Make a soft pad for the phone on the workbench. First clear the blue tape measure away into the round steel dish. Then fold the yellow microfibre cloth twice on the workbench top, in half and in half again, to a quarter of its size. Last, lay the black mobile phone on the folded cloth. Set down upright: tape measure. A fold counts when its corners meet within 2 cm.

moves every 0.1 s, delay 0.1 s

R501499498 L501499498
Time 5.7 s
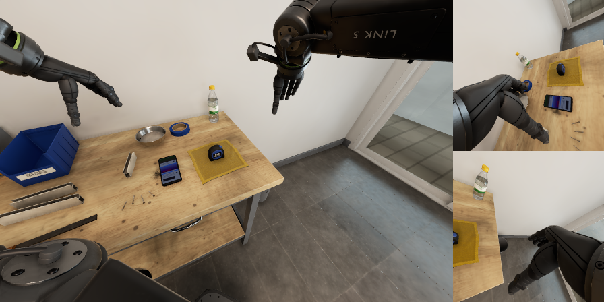C541 R535545349500600500536500593080t513490603i518589604m503590605r489590602l476588586e569501263 L426540326500600500463500407081t513510603i518411604m503410605r489410602l476412586e385517240

L500500499
L498504501499498497500e496506504
L495512506498494493500e492515509
L492522513495490487500e486527515
L493534520492486482500e482539524
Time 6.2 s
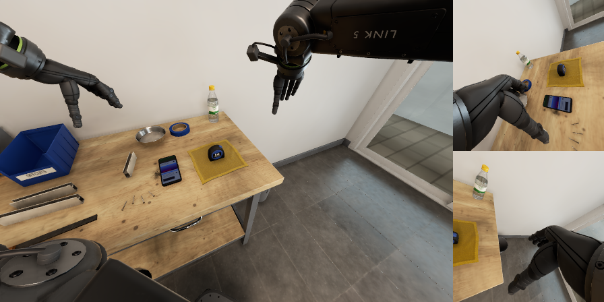C541 R535545349500600500536500593080t513490603i518589604m503590605r489590602l476588586e569501263 L425542327504600499466500406081t513510603i518411604m503410605r489410602l476412586e383519241

L498546528489483478500e481549535
L509558535485481476500e483556545
L524566542482481476500e490559559
L544572546479482479500e499560572
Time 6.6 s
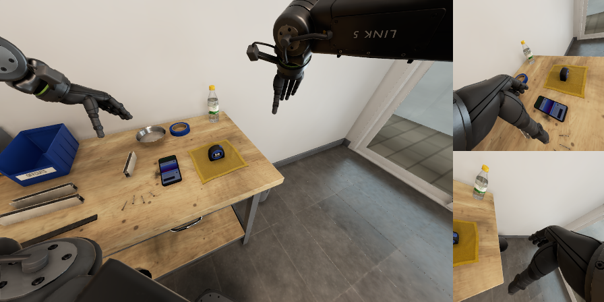C541 R535545349500600500536500593080t513490603i518589604m503590605r489590602l476588586e569502263 L425556336529595489483494402081t513510603i518411604m503410605r489410602l476412586e378532250

L565573547478483483500e510553582
L583569545478484490500
Re499501502 L596561541481485498500e538527593
Re499501502 L601552535486486506500e550511591
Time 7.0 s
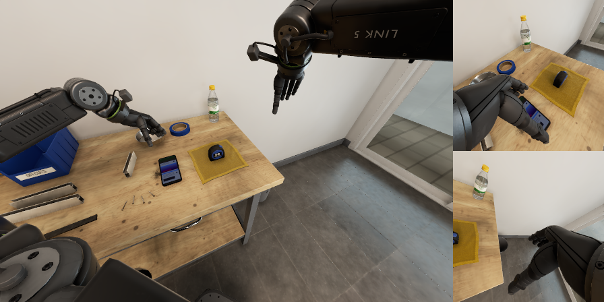C541 R535545348500600500536500593080t513490603i518589604m503590605r489590602l476588586e569501262 L448581351549583473500469405081t513510603i518411604m503410605r489410602l476412586e383552280

L598540531493487512500e560492584
L588528527501487518500e563476573
L573517525508486520500e565464560
L557507525515486521500e565455547
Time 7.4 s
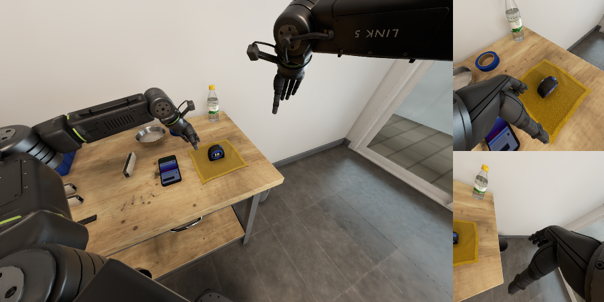C541 R535545348500600500536500593080t513490603i518589604m503590605r489590602l476588586e569501262 L476592361541588474518465408081t513510603i518411604m503410605r489410602l476412586e401548305

L542498525519486520500e560454534
L528491525520488518500e553456523
L518487522520490514500e544461514
L511486518517492510500e534469508
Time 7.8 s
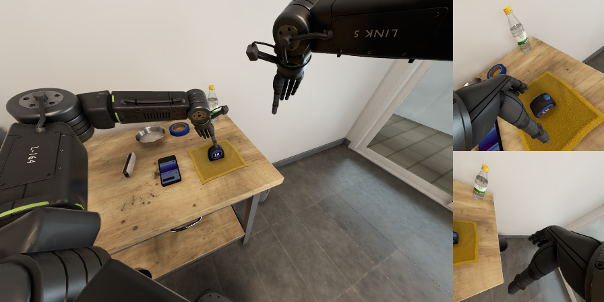C541 R535545348500600500536500593080t513490603i518589604m503590605r489590602l476588586e569501262 L486592369526596494533485407081t513510603i518411604m503410605r489410602l476412586e414538313

L506488512512495507500e523479504
L503492506507497504500e513489502
Le507495501
hold
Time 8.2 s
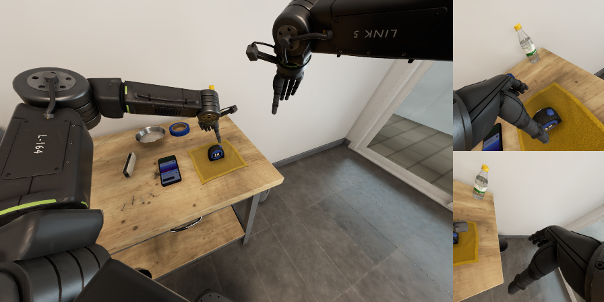C541 R535545348500600500536500593080t513490603i518589604m503590605r489590602l476588586e569501262 L488589373519598507539499408081t513510603i518411604m503410605r489410602l476412586e422529314

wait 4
L501499498
L501498497
hold
hold
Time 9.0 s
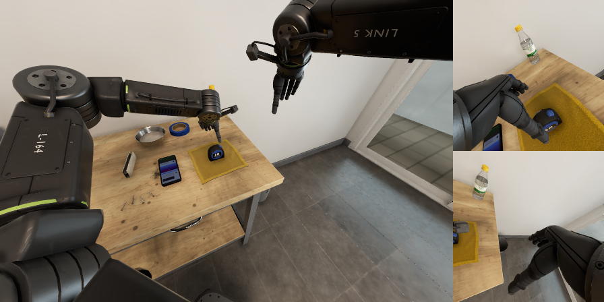C541 R535545348500600500536500593080t513490603i518589604m503590605r489590602l476588586e569501262 L488589373518598508539500408081t513510603i518411604m503410605r489410602l476412586e423529314

hold
hold
L501508499t500496501i500505501m500505500r500505500l500503502
L501518499500499500500
L501532499i500505501m500505500r500505500l500503502
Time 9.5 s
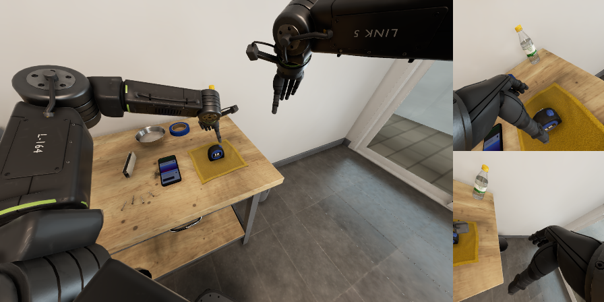C541 R535545348500600500536500593080t513490603i518589604m503590605r489590602l476588586e569501262 L488589373518598508539500408081t513510604i518412605m503411605r490411602l476413586e423529314

L501541500500498500500t500493500i500505500m500505500r500505500l500504502
L501545500t500494500i500505500m500505500r500505500l500504502e511518510
L501543499t500495500i500504500m500505500r500505500
L501537498t500495500i500504500m500505500r500505500l500503501
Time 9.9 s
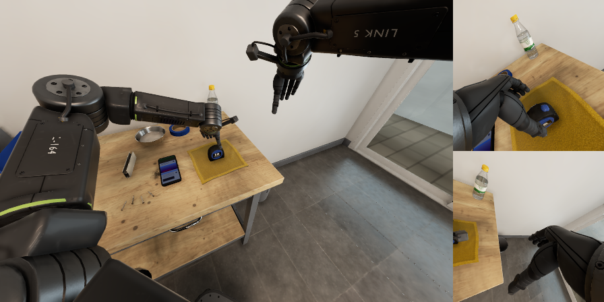C541 R535545348500600500536500593080t513490603i518589604m503590605r489590602l476588586e569501262 L488600373518598508541500409070t513502604i518420605m503418605r490418602l476418589e424534317

L500529498t500494500i500505500m500505500r500505500l500503501
L500519498m500505500r500505500
Lt500495500i500504500m500505500r500505500l500505502
Lt500495500i500505500m500505500r500505500l501510502
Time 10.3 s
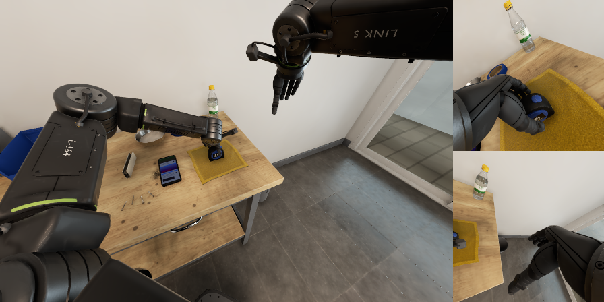C541 R535545348500600500536500593080t513490603i518589604m503590605r489590602l476588586e569501262 L488611373518598508541500409059t513496604i518425605m503424605r490424602l476421590e426538318

Lt500495500m500505500r500505500
Lt500495500i500505500m500505500r500505500
Lt500496500i500505500m500505500r500505500l500503500
Lt500496500i500505500m500505500r500505500l500503500
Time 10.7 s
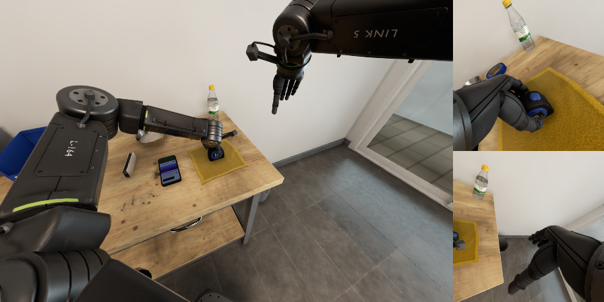C541 R535545348500600500536500593080t513490603i518589604m503590605r489590602l476588586e569501262 L488612373518598508541500409046t513490604i517431605m504431605r490431602l477431592e426539319

Lt500496500i500505500m500505500r500505500l500503500
Lt500496500i500505500m500505500r500505500l500503500
Lt500496500i500505500m500505500r500505500l500503500
Lt500496500i500505500m500505500r500505500l500503500
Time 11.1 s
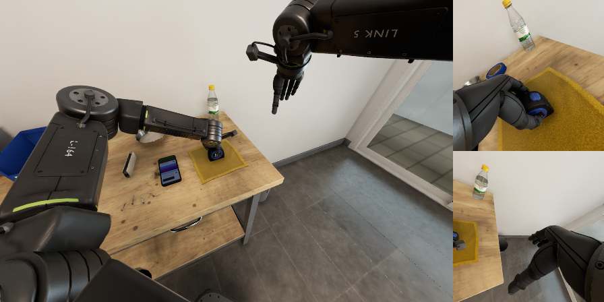C541 R535545348500600500536500593080t513490603i518589604m503590605r489590602l476588586e569501262 L488612373518598508541500409036t513486604i517437605m504437605r490437602l477435592e426539319

Lt500496500i500506500m500505500r500505500l500503500
Lt500496500i500505500m500505500r500505500l500503500
Lt500499500i500501500m500501500r500506500l500505500
Lt501485497i500507498m500503499r500502500l500507500
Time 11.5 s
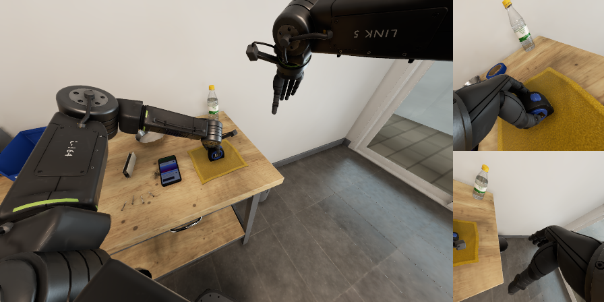C541 R535545348500600500536500593080t513490603i518589604m503590605r489590602l476588586e569501262 L488612373518598508541500409029t513484605i517442606m504441606r490442602l477438592e426539319

Lt502471490i500513495m500506497r500503499
Lt504463484i499518493m500509496r500505498
Lt503465485l500503499
Lt502465485i500521493m500510496
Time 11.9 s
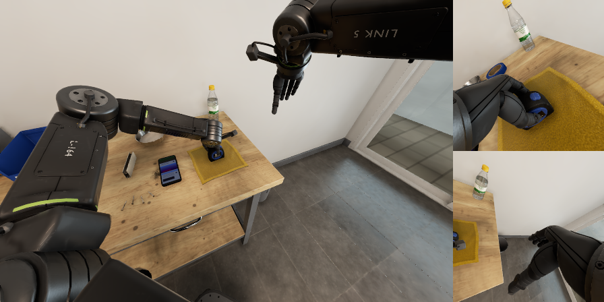C541 R535545348500600500536500593080t513490603i518589604m503590605r489590602l476588586e569501262 L488612373518598508541500409026t515480604i517442605m503442605r489443602l477444592e426539319

Lm501511497
Li500522493
Lt500466485
L500497499
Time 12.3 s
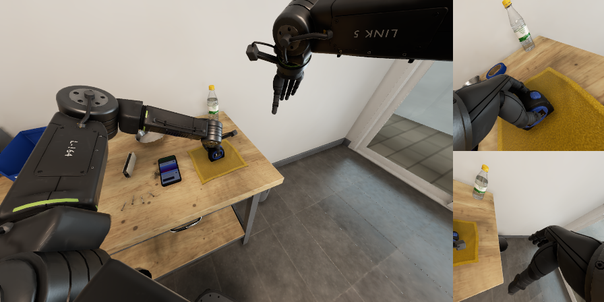C541 R535545348500600500536500593080t513490603i518589604m503590605r489590602l476588586e569501262 L488612373518598508541500409026t515480604i518442605m504442605r489444602l477445591e426539319

L500486499
L498472499
L490456503e487481490
L479446506500499500500e481479486
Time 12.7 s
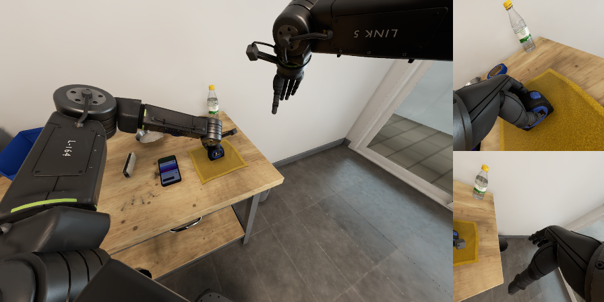C541 R535545348500600500536500593080t513490603i518589604m503590605r489590602l476588586e569501262 L488608373518598508541500409026t515480604i517442605m504443605r489444602l477445591e424536317

L463450513500496500500t499465485m500510496r501504499l501501500e473484483
L449462519500494500500e469494483
L438477523500492500500e469502484
L433489526500492500500e470508485
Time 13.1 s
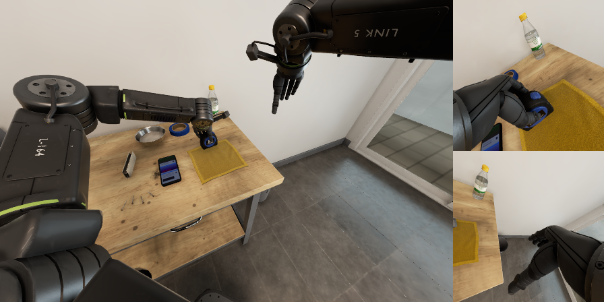C541 R535545348500600500536500593080t513490603i518589604m503590605r489590602l476588586e569501262 L476594378518598509545500411026t514481604i517442605m503443605r489444602l477445592e415533312

L431496526500492500500e471515486
L430499526500492500500t498465485e473519487
L429500526501492501500e478518489
L429500526501492501500e482518491
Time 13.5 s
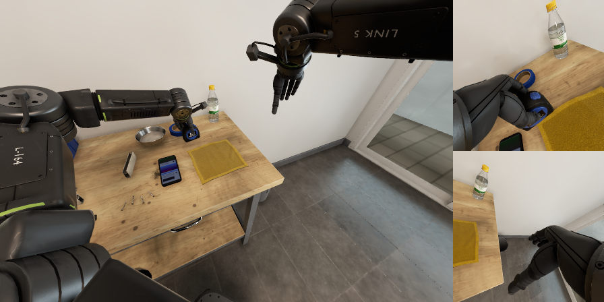C541 R535545348500600500536500593080t513490603i518589604m503590605r489590602l476588586e569501262 L455592387518598510552499415026t514481604i517442605m503442605r490443602l477445592e406538307

L429500526501492501500e486517493
L429499526500492501500e490514494
L429500526500492500500e496510499
L430501526501492500500
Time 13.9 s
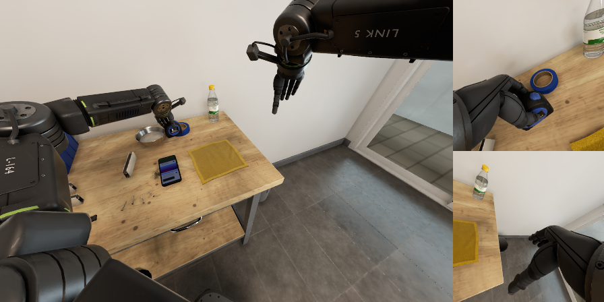C541 R535545348500600500536500593080t513490603i518589604m503590605r489590602l476588586e569501262 L433593396516598511559499419026t513481604i517442605m503442605r490443602l477444592e402542305

L431502526501494500500
L433505525501495501500
L443506521
L456505516
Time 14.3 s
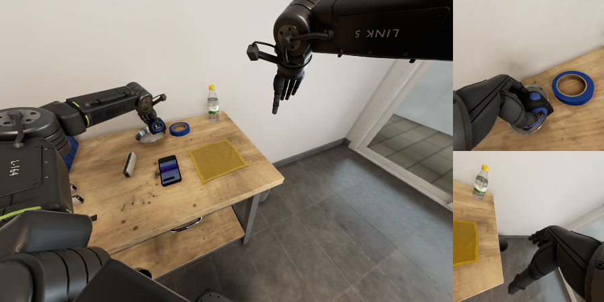C541 R535545348500600500536500593080t513490603i518589604m503590605r489590602l476588586e569501262 L411595404516598512564499423026t513481604i517442605m503442605r490443602l477444592e404545307

L474503509
L487500504
hold
hold
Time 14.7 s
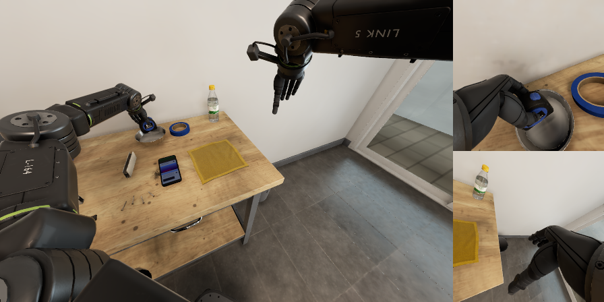C541 R535545348500600500536500593080t513490603i518589604m503590605r489590602l476588586e570501261 L402596408515598512565499424026t513481604i517442605m503442605r490443602l477444592e405546308

hold
hold
L500510500
L499521502
L499529502
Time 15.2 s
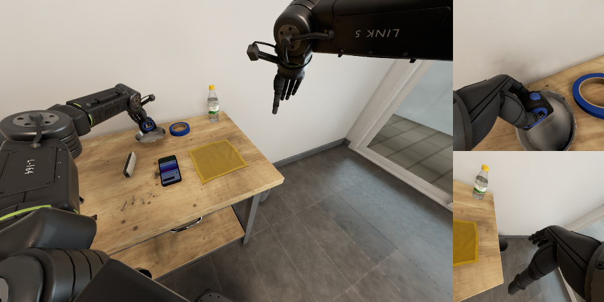C541 R535545348500600500536500593080t513490603i518589604m503590605r489590602l476588586e569501262 L402598408515598513565500424026t513481604i517442605m503442605r490443602l477444592e406548309

L499530501
L500525499e508509506
L501519498
hold
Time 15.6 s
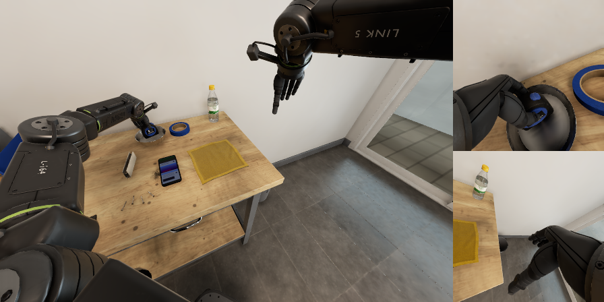C541 R535545348500600500536500593080t513490603i518589604m503590605r489590602l476588586e569501261 L401606409515598513565500424026t513481604i517442605m503442605r490443602l477444592e408551310

L500504497
hold
hold
hold
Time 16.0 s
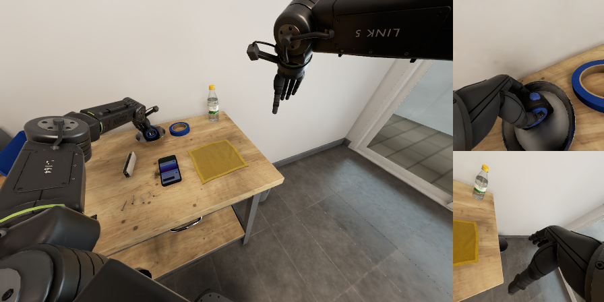C541 R535545348500600500536500593080t513490603i518589604m503590605r489590602l476588586e569501262 L401609410515598513565500424026t513481604i517442605m503442605r490443602l477444592e408551311

hold
Lt498473490i500516495m500508497r500504499l500501500
Lt499490498i500505499m500503499r500501500
Lt500501500i500499500m500499500r500499500l500499500
Lt500501500r500498500l500498500
Lt500501500i500498500m500498500r500498500l500497500
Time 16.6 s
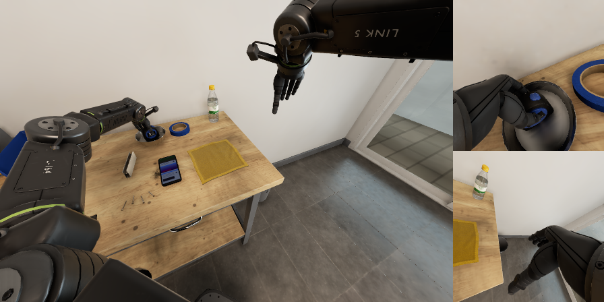C541 R535545348500600500536500593080t513490603i518589604m503590605r489590602l476588586e569501262 L401609410515598513565500424029t513483605i517441605m503442605r489442602l477444592e408551311

Lt500501500i500498500m500497500r500497500l500497500
Lt500505500i500494500m500494500r500494500l500493500
L501499498t500510500i500490500m500490500r500490500l501490500
Lt500507500i501492500r500491500l500489500
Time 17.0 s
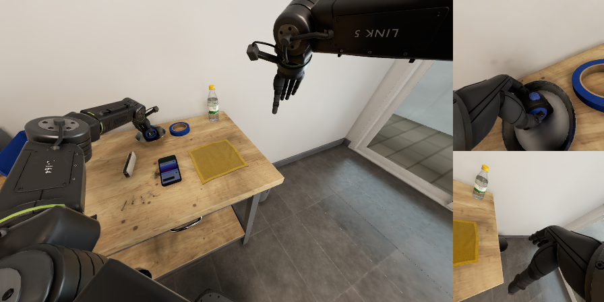C541 R535545348500600500536500593080t513490603i518589604m503590605r489590602l476588586e569501262 L401609409515598513565500424037t513486605i517437605m503437605r489437602l476438592e408551311

Ll500492500
hold
hold
L501497498t500499500
L501490498
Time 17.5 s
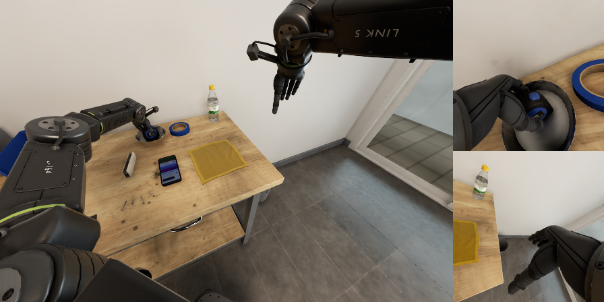C541 R535545348500600500536500593080t513490603i518589604m503590605r489590602l476588586e569501262 L401610409515598513565500424049t513492605i518430605m503430605r489430602l476428592e408551311

L501480498
L501468498
L501461498
L501462498
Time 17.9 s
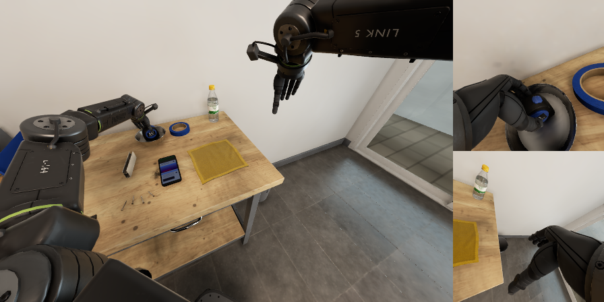C541 R535545348500600500536500593080t513490603i518589604m503590605r489590602l476588586e569501262 L401605409515598513565500424048t513491605i518430605m503430605r489430602l476428592e408550310

L501468498
L501479498
hold
hold
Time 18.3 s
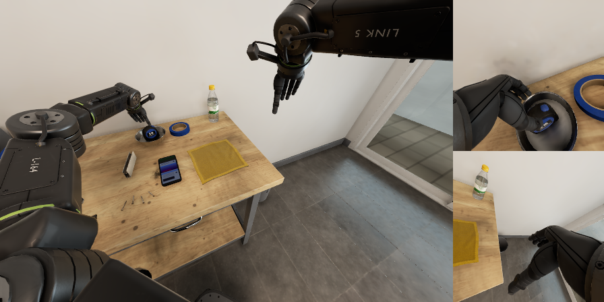C541 R535545348500600500536500593080t513490603i518589604m503590605r489590602l476588586e569501262 L401595410515598513565500424048t513491605i518430605m503430605r489430602l476428592e407546310

hold
L501498498
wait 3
Lt500501500i500499500m500501500
Lt500505501i499494501m501510496r500505499l501501500
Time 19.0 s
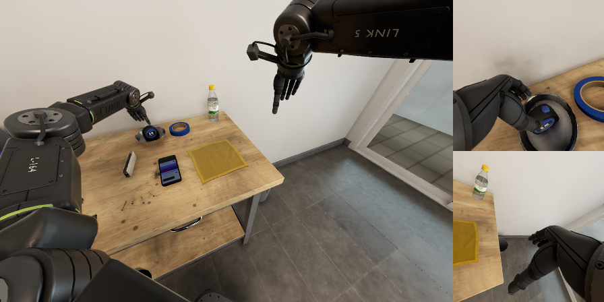C541 R535545348500600500536500593080t513490603i518589604m503590605r489590602l476588586e569501262 L401594410515598513565500424048t513491605i518430605m503430605r489430602l476428592e407546310

Lt499512500i497487500m501525483r501520491l502515499
Lt500516499i496484498m502530468r502535471l505533487
Lt500515498i496487498m501522466r502530458l505538467
Lm501510477r502515464l503524463
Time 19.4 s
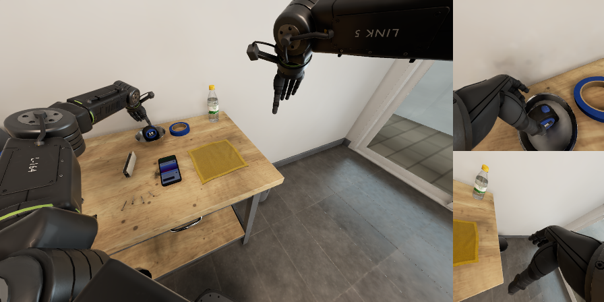C541 R535545348500600500536500593080t513490603i518589604m503590605r489590602l476588586e569501262 L401594410515598513565500424056t513506604i514414604m505461576r491464576l481461579e407546310

Lr501502480l500506473
Lm500501495l500499488
Lm500500496l501500497
Rm500499500 Ll501500497
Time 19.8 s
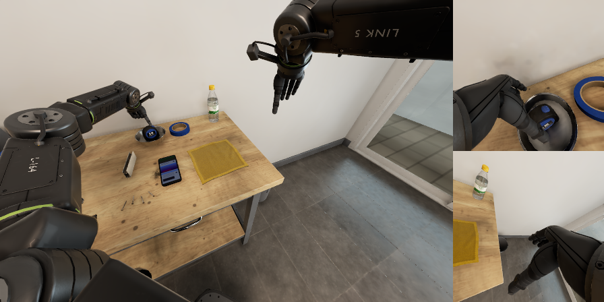C541 R535545348500600500536500593080t513490603i518589604m503590605r489590602l476588586e569501262 L401594410515598513565500424060t513511603i513411604m505464565r492466556l482467552e407546310

Ri498500500m500487500r500493501l500499501 Ll501500498
Ri497500500m500460488r500468497l501483506 Ll500500499
Ri496500500m501453471r501447475l505456499 Ll500500499
Ri497500500m502464460r502454458l506447476
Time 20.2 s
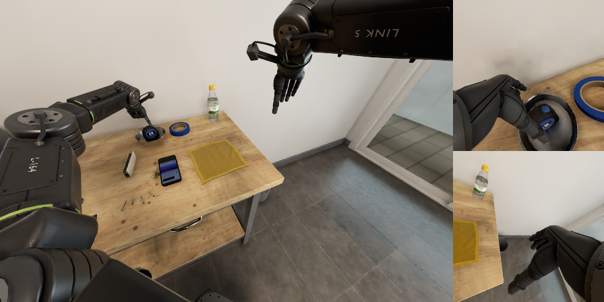C541 R535545348500600500536500593073t513490603i516589604m503562601r489569602l477578590e569501262 L401594410515598513565500424061t513511603i513411604m505464563r492466556l482468550e407546310

Rm502484468r502476461l504464460
Ri499500500r501495478
Rr500500491l500500484
Rr500500495l501500496
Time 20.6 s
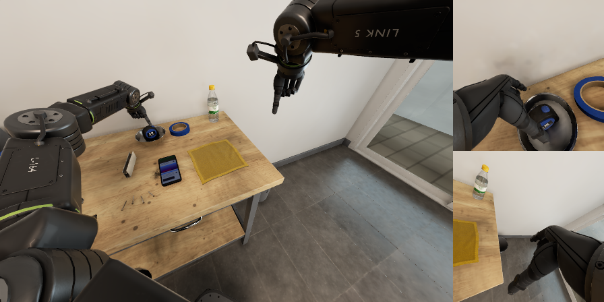C541 R535545348500600500536500593061t513490603i513589604m505537563r492534560l482532553e569501262 L401594410515598513565500424061t513511603i513411604m505464563r492466556l482468550e407546310

Rl500500498e495497500
Re488491496
Re481486492
R499500498501499500500t500502501i500498501e478485491 L501499497500501500500t500498501i500507502
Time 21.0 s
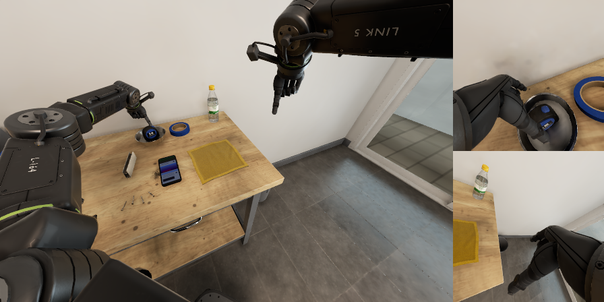C541 R535545348500600500536500593061t513489603i513589604m505537562r492534556l482533550e567499260 L401594410515598513565500424061t513511603i513411604m505464563r492466556l482468550e407546309

R493505497502492498500t500507501i500493501 L507500495501506502500t500492501i500513501
R484513496504484496500t500512501i500489501 L516501492501513504500t500488501i500516501
R477521494506475495500t500512501i500489501 L523501489501519506500t500488501i500512500
R471525493508470494500i500488500 L528502487501522507500i500511500
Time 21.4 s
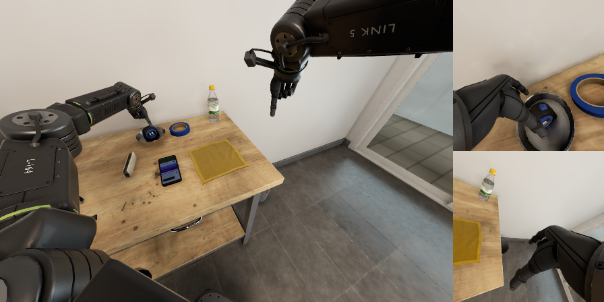C541 R532548348502600502527497596049t513497604i513580605m505537562r492534556l482533550e564496258 L404595409514598512559502419046t513503604i513426605m505464563r492466556l482468550e406546309

R468527492509467494500t500504499i500487500 L530502485502524507500i500512500
R466528492509466493500t500503498i500489500 L531503484502525508500t500497498i500511500e487498488
R466528492508466493500t500508499i500489500 L531503484502526508500t500493499i500505500e489500491
R466529492508466493500t500510500i500495500 L532503485501526508500t500490500i500504500e492500492
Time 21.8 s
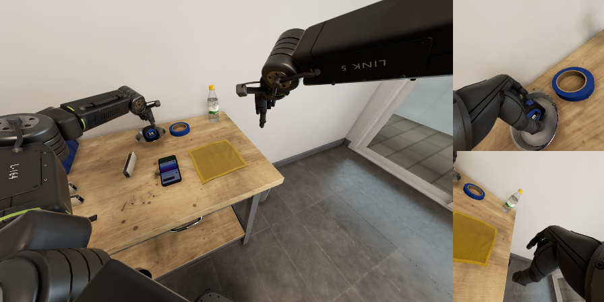C541 R523556347507599513493488599033t513505605i513566605m505537562r492534556l482533550e566497258 L412596405508599511536508407031t513495605i513439605m505464563r492466556l482468550e401546304

R467529492508466493500t500511500i500495500 L532503485501526508500t500489500i500502500e493501493
R468529492509465493500t500502500i500497500 L532503485501526508500t500498500i500504500
R468529492509465493500t501513498i502483496m500500498r500500498l501500498 L532503484502526508500t501488498i502514496m500500498r500500498l500499499
R467529492508465493500t500502500i500499500m499500500r500501500l501500500 L532503484502527508500t500497500i499500500m500499500r499500500l500499500
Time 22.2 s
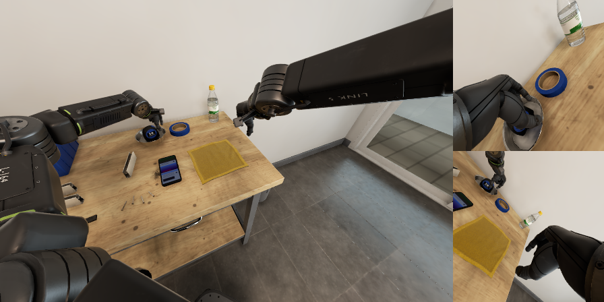C541 R512565345509597525456482588021t513514605i513559605m505537562r492534556l482533550e566499261 L422597400502599511508511401020t513486605i513442605m505464562r492466556l482468550e398546302

R467529492508466493500t499504500e496517517 L532503484502527508500t499496500i499497500
R468529493508466493500m500500501r500500501e494518518 L532504485501526507500t499500501m500500501r500500501l500500501
R469530493509466493500e490518518 L532504485501526507500
R470530493508466493500i499501500e484515516 L531504485501526507500
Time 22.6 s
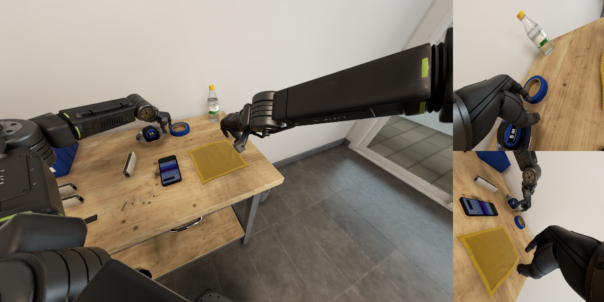C541 R500575344505593537423480560016t512519604i513559605m505537562r492534556l482533550e565505267 L433599396496599513476512404016t512481605i513442605m505463562r492466556l482467550e396547300

R475526494507471494500e490518516 L527504486501522507500
R481523494506476496500e501524517 L522503489501518506500
R485518496507482497500e506525516 L517503490501515505500
R486515498508484498500e481506507 L516502492501513504500
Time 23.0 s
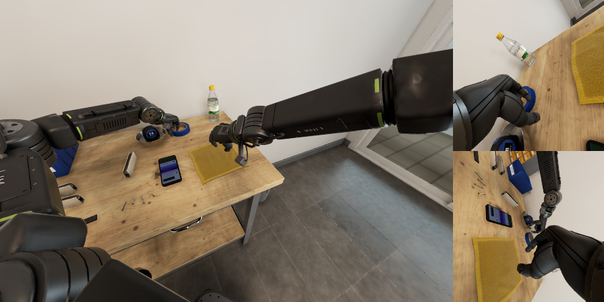C541 R494582343499590543409482537015t512519604i513559605m505537562r492534556l482533550e562509271 L439600393493598516456511411015t512481605i513441605m505464562r492466556l482467550e396547300

R487520496506480496500e464498503 L518504491501515504500
R484527493505474494500e463503506 L521506489501519505500
R484535491504469492500e475518513 L524509487501523507500
R485539492506467491500e485530519 L527511486501525508500
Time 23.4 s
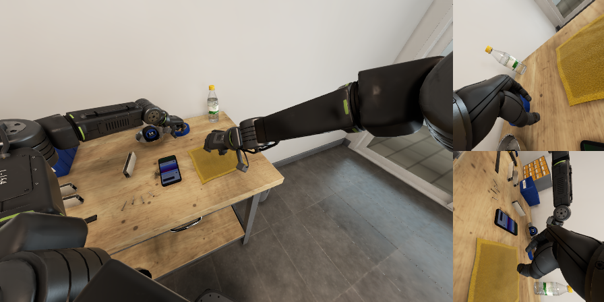C541 R488590343491587549402484510015t512519604i513559605m505537562r492534556l482533550e555512274 L446602390490598519438509422015t512481605i513441605m505464562r492466556l482467550e397547301

R486541494507466492500e490537521 L528513486502525508500
R486541495508466492500e491541521 L527514486502525508500
R485539496508467493500e491543519 L525514487502524507500
R486535496508470493500e491543517 L522513488501522507500
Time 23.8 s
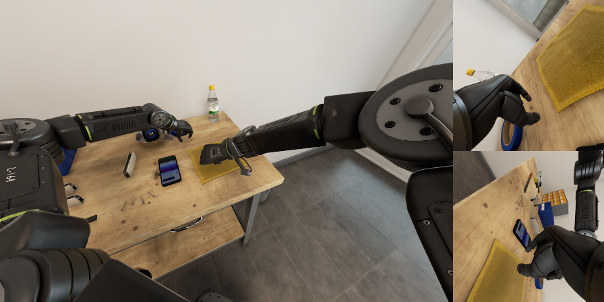C541 R483601341482585550403492478015t512519604i513559605m505537562r492534556l482533550e552521278 L453606387487596523421504439015t512481605i513441605m505464562r492466556l482467550e398548302

R490527497506477495500e493535512 L516511491501517505500
R495516497 L511506494
R499507498502494498500
hold
